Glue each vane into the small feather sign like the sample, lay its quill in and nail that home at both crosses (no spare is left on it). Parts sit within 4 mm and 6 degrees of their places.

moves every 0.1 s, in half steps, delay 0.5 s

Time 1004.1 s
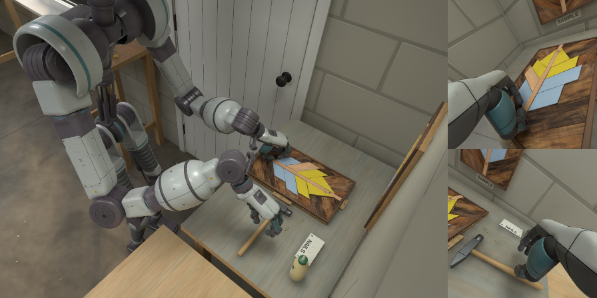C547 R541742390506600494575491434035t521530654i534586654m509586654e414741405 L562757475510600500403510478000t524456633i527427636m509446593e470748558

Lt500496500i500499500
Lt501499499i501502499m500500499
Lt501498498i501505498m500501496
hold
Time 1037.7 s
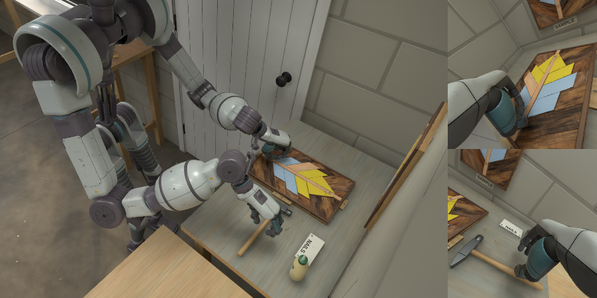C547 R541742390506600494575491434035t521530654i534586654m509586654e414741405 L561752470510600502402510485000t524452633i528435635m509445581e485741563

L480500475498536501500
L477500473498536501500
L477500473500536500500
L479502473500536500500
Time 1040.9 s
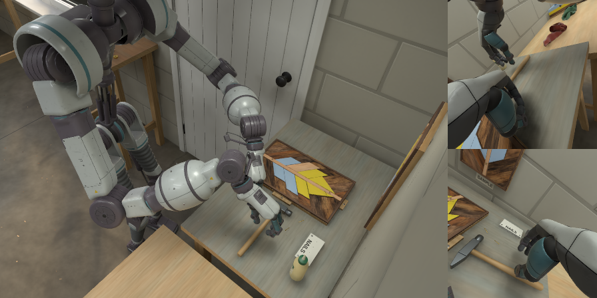C547 R541742390506600494575491434035t521530654i534586654m509586654e414741405 L535761437502599490481510598000t524452633i528435635m509445581e506723578

L500508500
L501514502t500498500i500500499m500500502
Lt500500501i500499500m500501506
L500504500t500503500i500496500m500500505
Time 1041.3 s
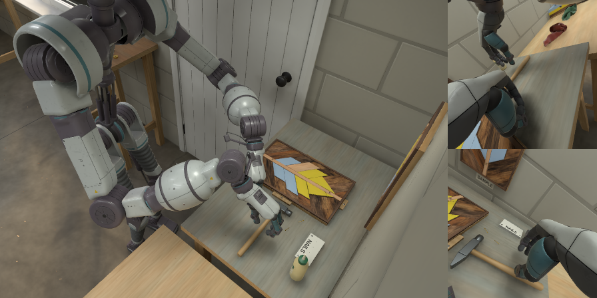C547 R541742390506600494575491434035t521530654i534586654m509586654e414741405 L535761436502599490481511598000t524452633i528435635m509445581e506723577

Lt500507500i499494500m500499505
Lt500508500i499492500m500500506
Lt500505500
Lm500500503
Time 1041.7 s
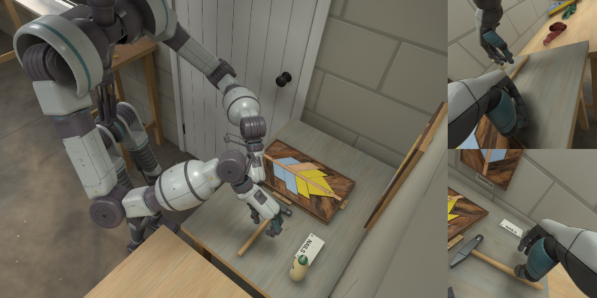C547 R541743390506600494575491434035t521530654i534586654m509586654e414741405 L535763437502599490481510598000t524451633i528434635m509446584e506724578

L500500500t500502501m500500502
hold
hold
L500486500
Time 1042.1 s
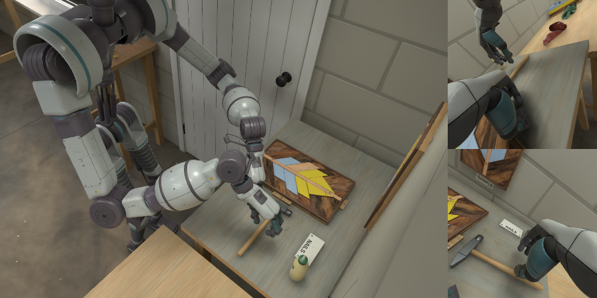C547 R541742390506600494575491434035t521530654i534586654m509586654e414741405 L535763437502599490481511598002t524459633i527426635m509446591e506724578

L502470501
L515460500t500499500
L525460499t500498500
L529466500
L527474500
L517484501
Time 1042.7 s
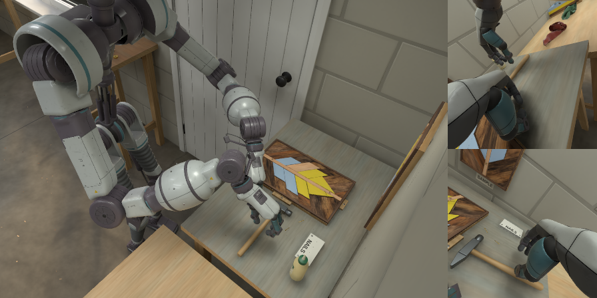C547 R541743390506600494575491434035t521530654i534586654m509586654e414741405 L535761437502599490481511598005t524460634i527425635m509446593e507723578

hold
hold
hold
L510476512
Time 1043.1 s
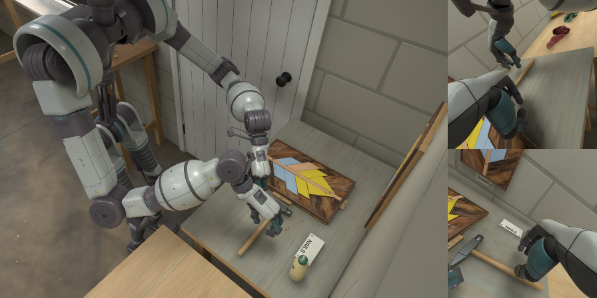C547 R541742390506600494575491434035t521530654i534586654m509586654e414741405 L540753437502599490481511598003t524459634i527425635m509446593e511720576

L520452525
L524444531
L516456526
L508474514
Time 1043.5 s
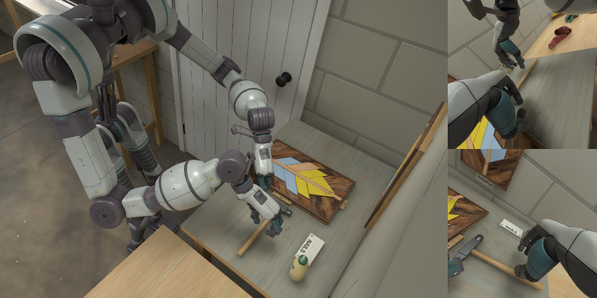C547 R541742390506600494575491434035t521530654i534586654m509586654e414741405 L541752437502599490481511598003t524458634i527425635m509446593e511719576

hold
hold
hold
hold
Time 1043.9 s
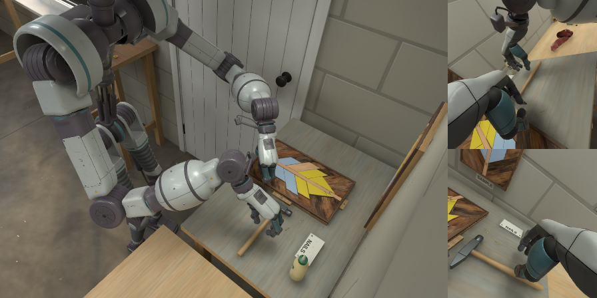C547 R541742390506600494575491434035t521530654i534586654m509586654e414741405 L545742442502599490481511598003t524458634i527425635m509446593e514715581

Lt500504505i498494507
Lt500519516i496478517
L500500500t501536520i495459518
Lt499544512i497459509
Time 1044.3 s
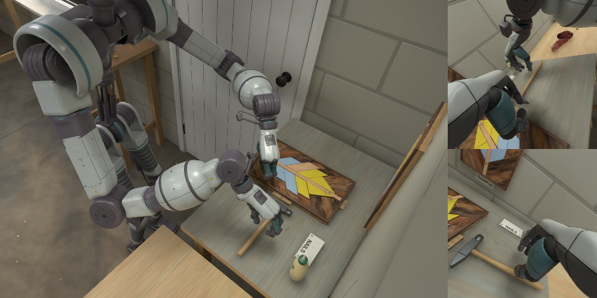C547 R541742390506600494575491434035t521530654i534586654m509586654e414741405 L546740443502599490481511598003t524458634i527425635m509446593e515714581

Lt499532503i500475500
Lt497518498i500487497
Lt498509498i500495498
hold
hold
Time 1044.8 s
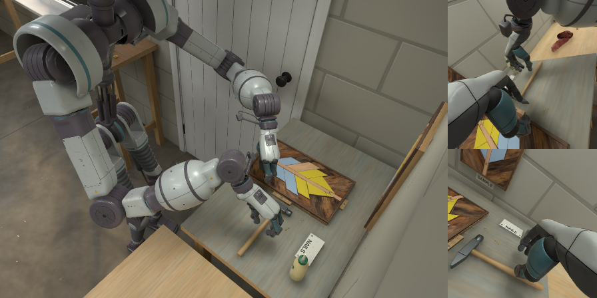C547 R541742390506600494575491434035t521530654i534586654m509586654e414741405 L546740443502599490481510598048t525486653i521390656m509446593e515714581

Rt500498500i499504501m500498499
Rt500487502i497516503m499485490
Rt500471501i495529502m498474470
Rt501466499i491534498m499476454
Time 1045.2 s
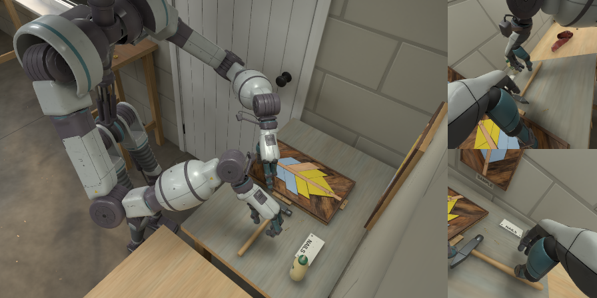C547 R541742390506600494575491434035t521530654i534586654m509586654e414741405 L546740443502599490481511598083t522512652i521372653m509446593e515714581

Rt501471497i491526496m500485458
Rt500482497i495514497m501497475
Ri497505498m501499487
Rt500497499m501499493
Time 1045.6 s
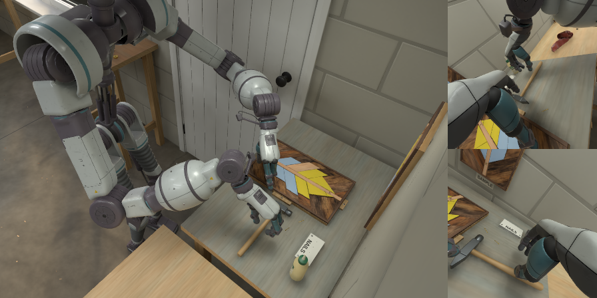C547 R541742390506600494575491434043t521522655i532597657m508575647e414741405 L546740443502599490481511598085t521513652i521371652m509446593e515714581

hold
hold
Rt500508501i500490502 L512496507495492506500t500492501i500511502
Rt500511502i500486502 L527490513491484511500t500489501i500514502
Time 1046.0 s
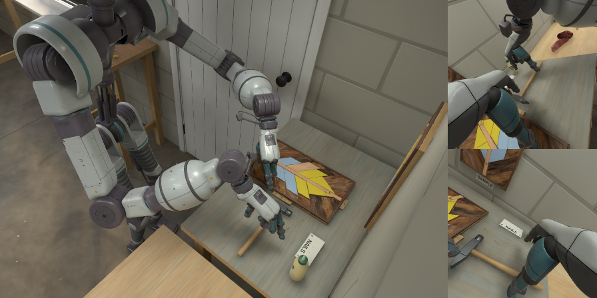C547 R541742390506600494575491434084t521488652i523628653m508555598e414741405 L546740443502599490481510598085t521513652i521371652m509446593e515714581

Rt500513501i500486501 L537488518488478516500t500487501i500515502
Rt500511500i500489500 L544488520487474519500t500489500i500511500
Rt500510500i500490500 L546490522485472519500t500489500i500511500
Rt500510500i500490497 L544492522485470519500t500489500i500510500
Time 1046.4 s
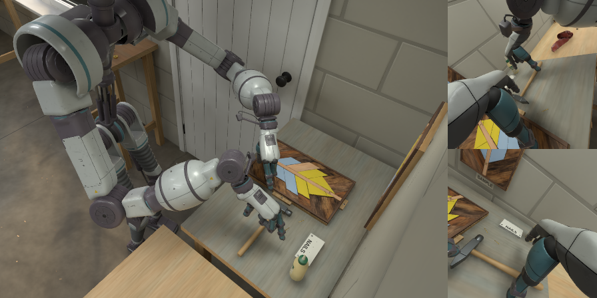C547 R541742390506600494575491434085t521486652i521629653m509554593e414741405 L546740443501599489481511598084t521513652i521371653m509446593e514714582

Rt500509498i500490491 L544496522487470519500t500489500i500510500
R502496501500498500500t501510492i502490486 L544498522487472519500t500489500i500511500
R510476505500492500500t502511485i503491484 L544502520485472519500t500490500i501511500
R523456514500486500500t502510483i502491490 L542504521485472519500t500490500i501511500
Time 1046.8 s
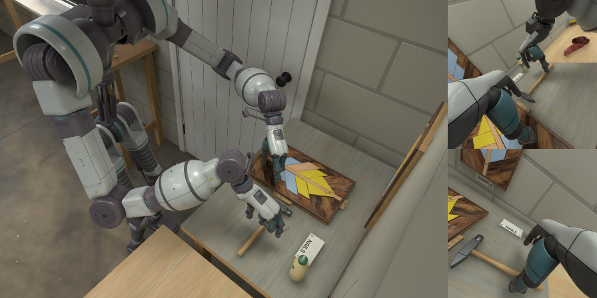C547 R541742390506600494575491434059t521503653i522611655m509554593e414741405 L554738446492598480463516591059t522497653i521390655m509446593e511715586

R551458531500480500500t501507488i501491496 L542506521485472519500t500491500i501510500
R578476546500478500500t500507494i501490499e566474497 L540510522487472519500t500491500i501510500
R591486554500476500500t500509498i501490500 L540514522487470519500t500490500i501511500
R593488554500478500500t500509500i501493500 L539512520487470519500t500490500i501511500
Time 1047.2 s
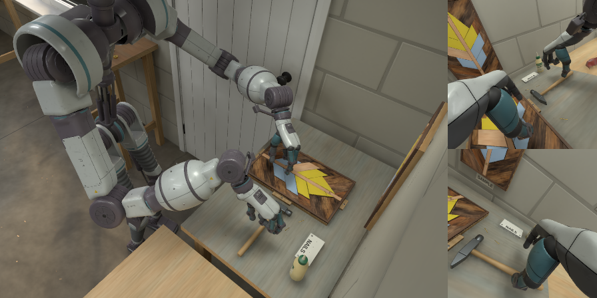C547 R542742390506600494576492435038t522516648i523595642m509554593e415740405 L563736451484593467442518579038t522483653i521404655m509446593e507718589

R594496556499480498500i501495500e568468498 L537516520485472519500t500490500i501505500
R591504554499480498500t500506500i500496500e562460484 L535516519485472519500t500489500i501505500
R591512552501478498500t500508500i500497500e558454477 L535518519487472519500t500499499i500504499m500500499
R591514552501476498500t500498499i500498499m500500499e557452481 L537520518487470519500t500497498i501508498m500500496
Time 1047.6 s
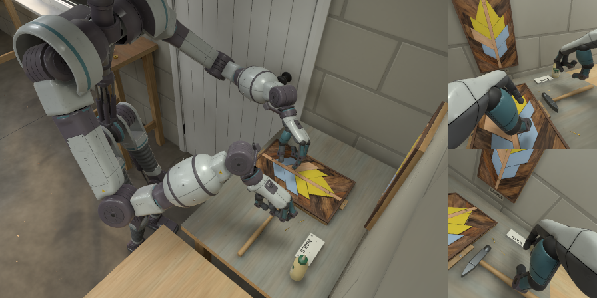C547 R554734398507600495584491447021t524527634i526583635m509554593e428735404 L571738455479586453424516563020t521472653i523417655m509446593e502722591

R591520552501472498500t501499498i501496498m500500496e556448479 L535524519487470519500t500498500i500501500m499500500
R591524554501468498500t500499500i500499500m500501500e558448485 L532526518487472519500t500498501
R588524551501470496500t500503500e558456506 L535526519487472519500t500498501m500500502
R585526548501472496500t500504501m500500502 L532528518487472519500t500499500i500501500
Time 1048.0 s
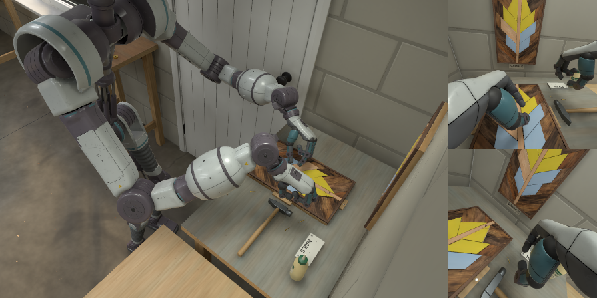C547 R574734410507600495592492461008t524536634i526576635m509554593e443726402 L579741459478577440411509544003t522460653i524426655m509446593e497726590

R568522540501478498500t500501500 L527524515489476514500t500495499i501505499m500500497
R548518529501484498500t500502499i500498499m500500498 L517518509493484511500t500499500i500499500m500500501
R525516515t500501500i500501500m499500500 L510508505495490506500m500500501
R507516504t500502500m500500501
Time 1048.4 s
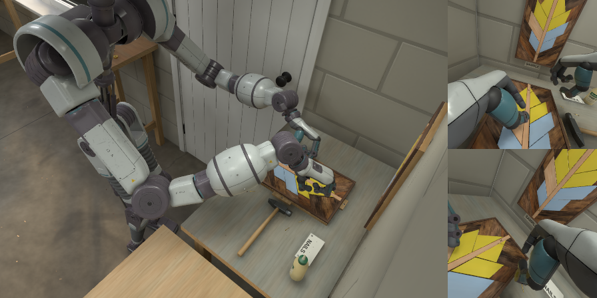C547 R593738421508600497598491481007t524537633i527574635m509554591e457715401 L587745462482567428403499524001t522458653i524428655m508446593e491732587

R499516498501500498500
R499516498
R500516500 L500500500
R501516502
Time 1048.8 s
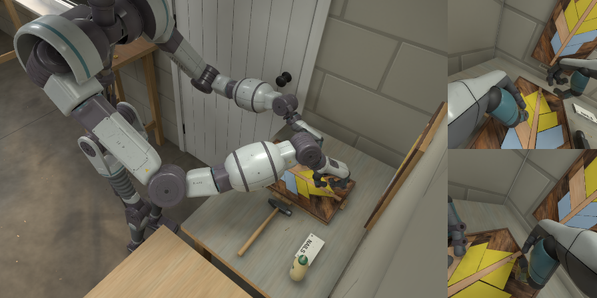C547 R606742429509600498599491496004t524540633i527574635m509554592e465710407 L593749465486560421401490509000t522456653i525430654m508446592e487735583

R500516500
R500514500
R498516501
R500514500
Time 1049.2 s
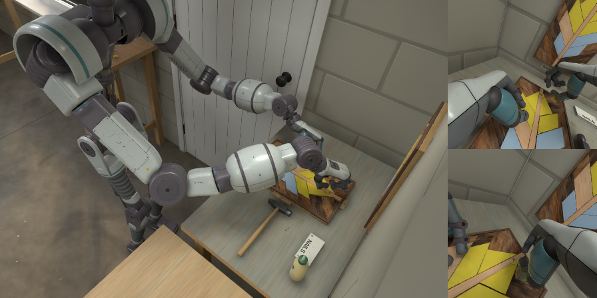C547 R607746429510599499599490496003t524541633i527575635m509554593e464712407 L593749465487559420401490508000t522456653i524428655m508446593e486735583

R499510498
hold
R500500500
hold
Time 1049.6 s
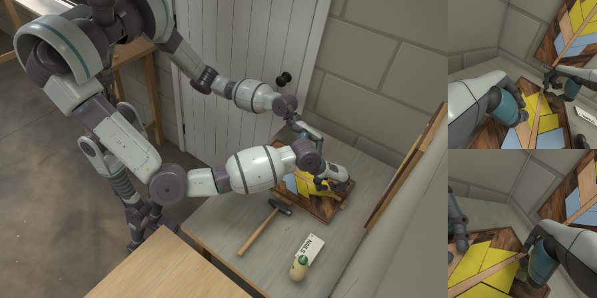C547 R607749430510599499599490496003t524541633i527575635m509554593e464713408 L593750465487559420401490508000t522456653i524428655m508446593e486735583

R501502502
R498510507
R496518514
R494520514
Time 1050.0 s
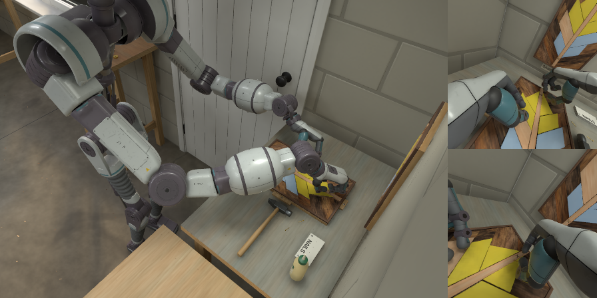C547 R607751430510599499599490496003t524541633i527575635m509554593e463713408 L593749465487559421401490508000t522456653i524428655m508446593e486735583

R497518511
R497516505
R499514502
hold
hold
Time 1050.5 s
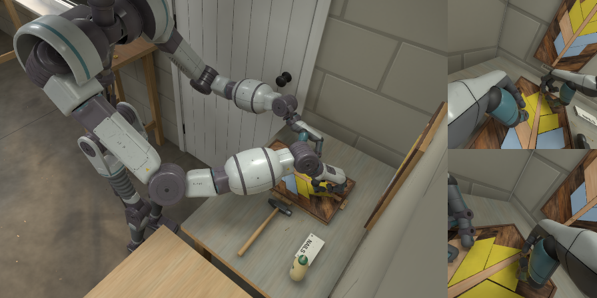C547 R606754432510599499599490496003t524541633i527575635m509554593e463715409 L593750465487559421401490508000t522456653i524428655m508446593e486736583

Rt500501500i500499500
Rt500504500i500495500
R502504499
Rt500503501i501495500
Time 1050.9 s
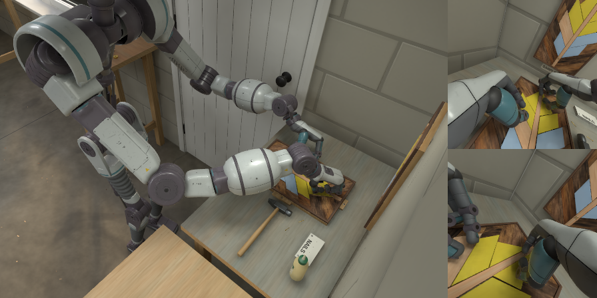C547 R606756432510599499599490496003t524542633i527575635m509554593e462715410 L592749465487559421401490508000t522456653i524428655m508446593e486735583

Rt500502501i501495500
Rt500502501i501495500
Rt500503500
Rt500503500i500498500
Rt500504500
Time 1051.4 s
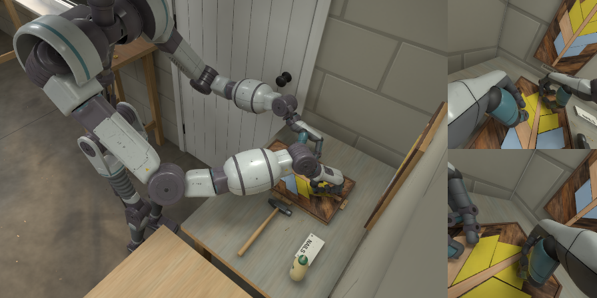C547 R606756432510599499599490496000t524545632i527570635m509554593e462715410 L592750465487559421401490508000t522456653i524428655m508446593e486735583

hold
Rt500500499m500500499
Rt501502498i501497498m500500496
hold
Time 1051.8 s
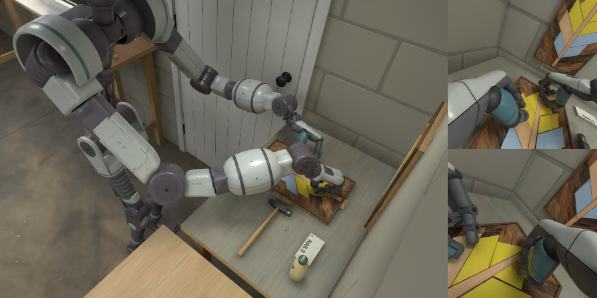C547 R606756432510599499599490496000t524548633i528566635m509554593e462715410 L592750465487559421401490508000t522456653i524428655m508446593e486735583

Ri500497499m500500496
Rm500500496
Rm500500496
R500498500m500500496
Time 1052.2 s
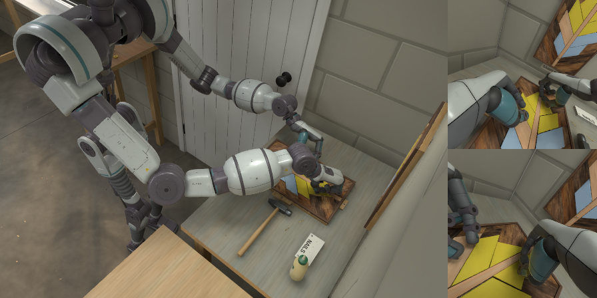C547 R606756432510599499599489496000t524548632i528566635m509554591e462715410 L592750465487559421401490508000t522456653i524428655m508446593e486736583

R500494500m500500496
R499490498
R500486500t500501500i500498499
R500484500i500499499m500500501
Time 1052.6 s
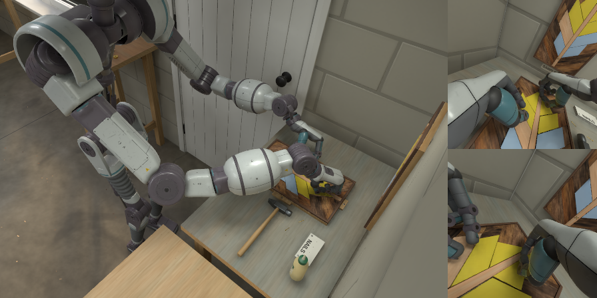C547 R606756433510599499599489496000t524549632i528565635m509555586e462715410 L592749465487559420401490508000t522456653i524428655m508446593e486735583

R500482500m500500502
R500480500
R500480500m500500502
R500486500
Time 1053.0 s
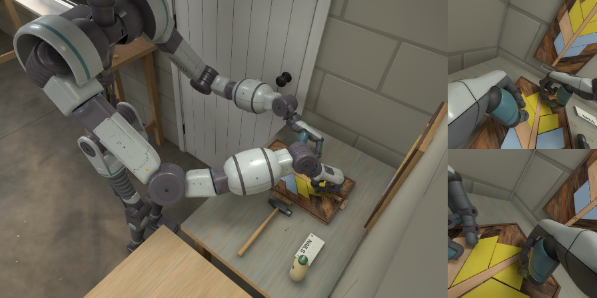C547 R606754432511599499599489496000t524549632i528565635m509555582e462715410 L593749465487559420401490508000t522456653i524428655m508446593e486735583

hold
hold
Ri500498499
Rm500500499
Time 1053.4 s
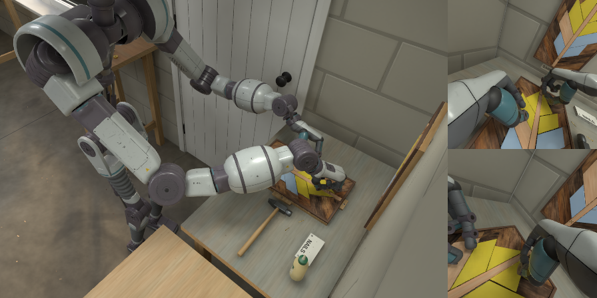C547 R606750432511599499599489496000t524548632i528565635m509554584e463714409 L593749465487559420401490508000t522456653i524428655m508446593e486735583

R496498501511502501500
R492498502521504502500
R490498501530504502500
R488496503534504502500
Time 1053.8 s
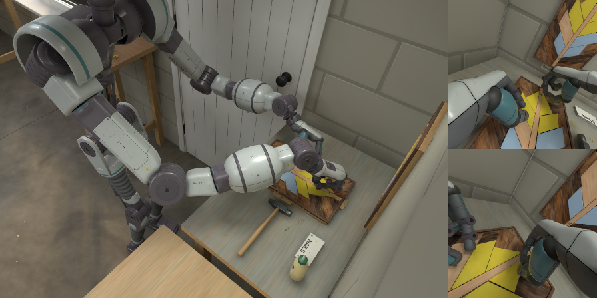C547 R606749432510599499599490496000t524548633i528565635m509554585e463714409 L593750465487559421401490508000t522456653i524428655m508446593e486735583

R487496504537504504500e486510494
R487498504537504504500m500500501e486510494
R488498502537506504500
R487498504538506503500
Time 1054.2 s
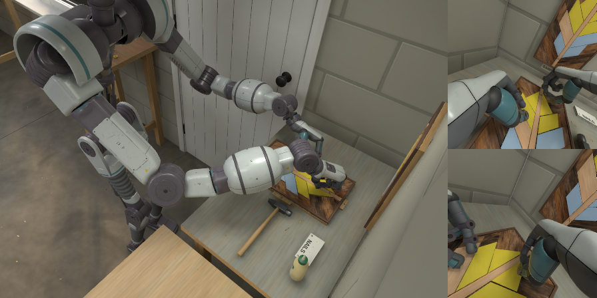C547 R605749434509599512599491492000t524548633i528565635m509554584e462715409 L593749465487559420401490508000t522456653i524428655m508446593e486735583

R487498506538504501500
R487500506538504501500e483510492
R487498506537506504500e482504482
R487500504537506504500e483508491
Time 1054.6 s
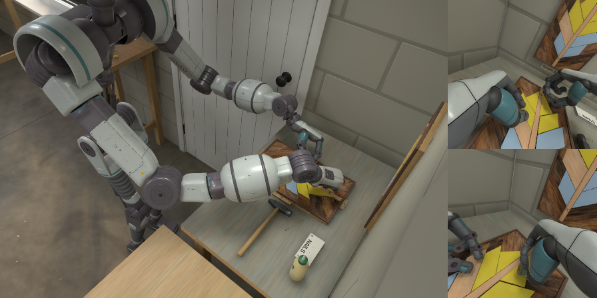C547 R602748435508592538599497487000t524548633i528565635m509554585e459718408 L593750465487559421401490508000t522456653i524428655m508446593e486736583

R485502506538504503500
R487502506538504503500 L499502498
R487500506538506503500 L497500490498494501500
R486502508537506504500 L494502481498488501500
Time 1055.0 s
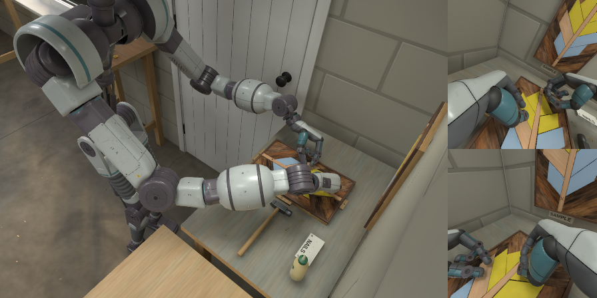C547 R599746438508579561599503483000t524548633i528565635m509554585e455720407 L593749465487559420401490508000t522456653i524428655m508446593e486735583

R486502508536504502500 L493504475498484501500e474522468
R486500508538504501500 L492502473496484499500
R488504508538504503500 L493502475496484499500
R489508514534504502500 L493504477498484501500
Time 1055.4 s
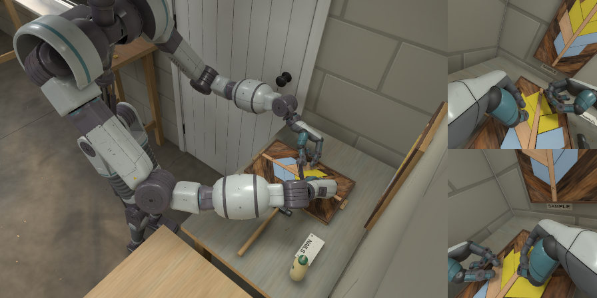C547 R596746440508559580598511482000t524548633i528565635m509554585e452724409 L593749464489559420401490507000t522456653i524428655m508446593e486736582

R496510520523504501500 L493502477498484501500
R497514526511502501500 L494502479498486501500
R497512520504500501500 L494502487498492501500
R500504508 L499500496
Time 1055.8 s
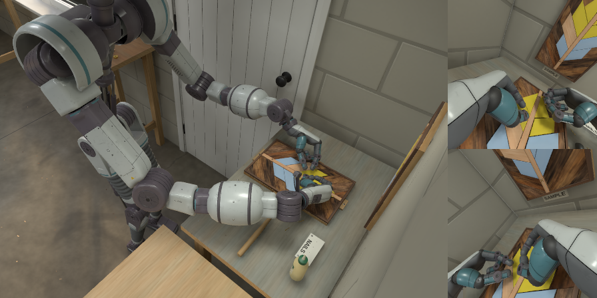C547 R593745442510535593597518483000t524548633i528565635m509554585e449728414 L591750459498557418401490496000t522456653i524428655m508446593e480741574

hold
hold
hold
hold
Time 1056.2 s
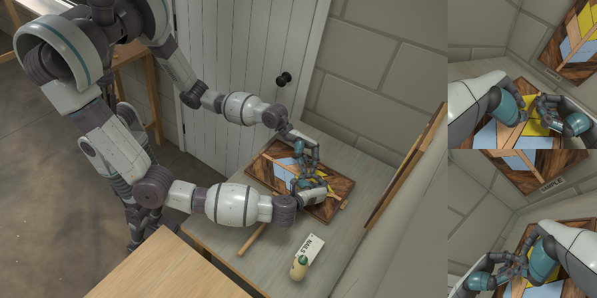C547 R592747447511524596596521484000t524548633i528566635m509554585e448731419 L591750455505556417402489487000t522456653i524428655m508446593e474745566

R479498506e474512483 L481498506
R460500512e449520467 L460500512
R444502517e434522455 L445502518
R441496518e433514449 L441496518499500498500
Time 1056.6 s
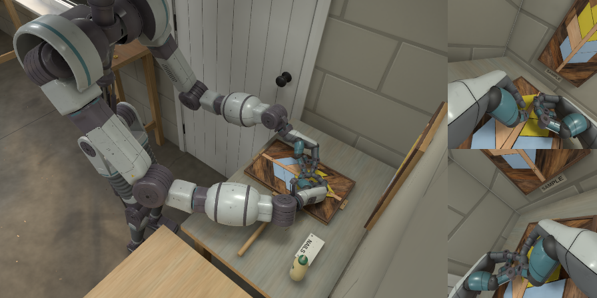C547 R592747447511524596596521484000t524548633i528566635m509554585e448731419 L591750455505556417402489486000t522456653i524428655m508446593e474745566

R439498518e432516462 L439498518
R441502518502500499500e439520483 L443502519
R451504517 L453504516
R464498513m500500499 L464500513
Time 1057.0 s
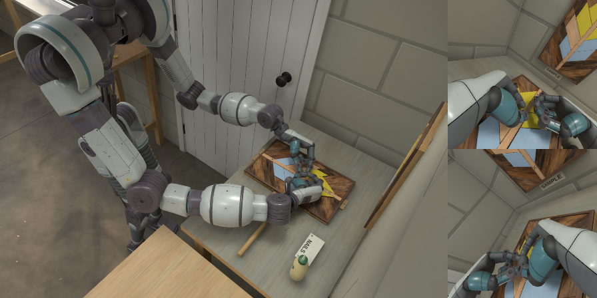C547 R585747449512525596596521483000t524548633i528566635m509554585e439734413 L584751457505556417402489486000t522456653i524428655m508446593e468747569

R481500506 L479502506
hold
Rm500500501
hold
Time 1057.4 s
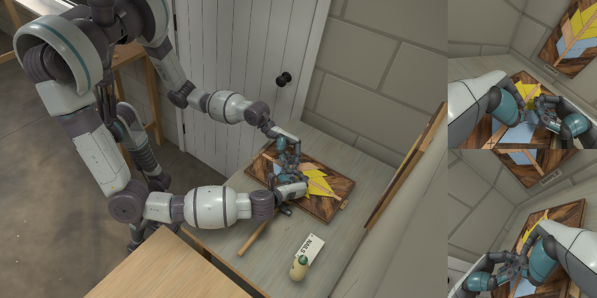C547 R573747452512525596596520482000t524548633i528566635m509554585e426738408 L572750461506556417401490486000t522456653i524428655m508446593e457749574

hold
hold
hold
hold
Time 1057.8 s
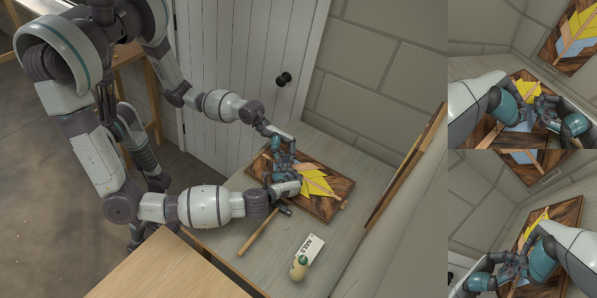C547 R571747453512524596596520483000t524548633i528566635m509554584e424738407 L569750462506556417401490486000t522456653i524428655m508446593e455749575

R500500500
hold
hold
R499486475498500501500
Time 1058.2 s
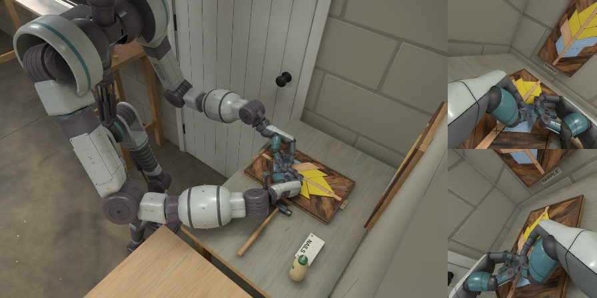C547 R571747453512524596596520483000t524548633i528566635m509554585e424738408 L569750462506556417401490486000t522456653i524428655m508446593e455749575

R498474451496502501500
R502470437485506505500
R507482439471508509500
R516482441465510508500
R516490443465512508500
R518492440465512508500
R517494439465510508500
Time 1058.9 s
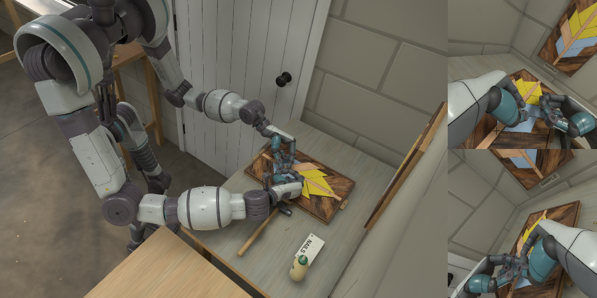C547 R570744447513527595596521481000t524548633i528566635m509554585e424736402 L569750462506555417401490486000t522456653i524428655m508446593e455749575

R519500432463510509500
R521510429463512509500
R520514434465512508500m500500499
R516516443465510508500t501503499i501497499
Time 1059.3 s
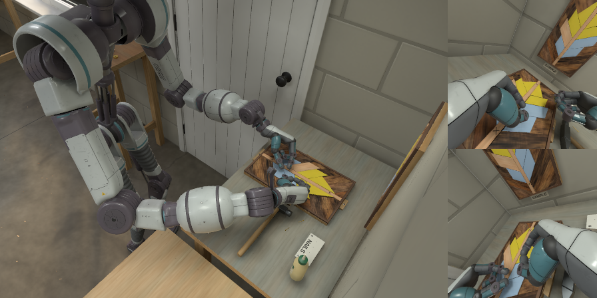C547 R574742433518550585593520469000t524548633i528566635m509554585e426729391 L569750462506556417401490486000t522456653i524428655m508446593e455749575

R515516454463510509500i501497498m500500498
R513516461463512509500m500501497
R514516464463512509500i500497498
R514518462463512509500
